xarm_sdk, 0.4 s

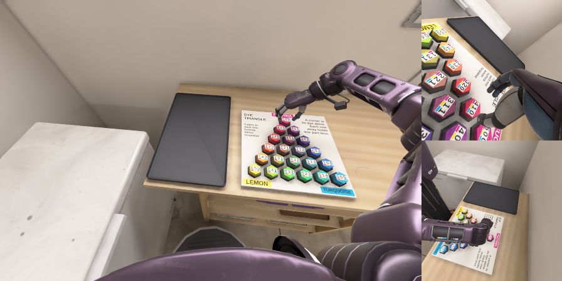R 515 -330 943, 1 0 -100, 19 98 0, 40, tips 13 14 104, 20 66 105, 5 66 105, -8 35 50, -18 34 45. Base. Camera 123 -9 1387, 57 -4 -82, -8 -100 0
arm.set_servo_cartesian([514.6, -329.8, 942.8, 179.9, 0.6, 168.8])
arm.set_gripper_position(417)
arm.move_thumb(12.9, 13.7, 104.4)
arm.move_index(19.9, 65.8, 105.4)
arm.move_middle(5.3, 66.0, 105.0)
arm.move_ring(-8.3, 34.8, 50.0)
arm.move_little(-18.2, 33.7, 45.4)
base.move(0.0, 0.0, 0.0)

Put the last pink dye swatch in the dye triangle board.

arm.set_servo_cartesian([487.7, -376.6, 1001.2, 179.9, 0.0, 168.8])
arm.set_gripper_position(423)
arm.move_thumb(12.5, 13.4, 104.4)
arm.move_index(19.9, 65.9, 105.4)
arm.move_middle(5.3, 66.4, 104.7)
arm.move_ring(-8.3, 34.2, 53.6)
arm.move_little(-17.5, 33.5, 48.8)
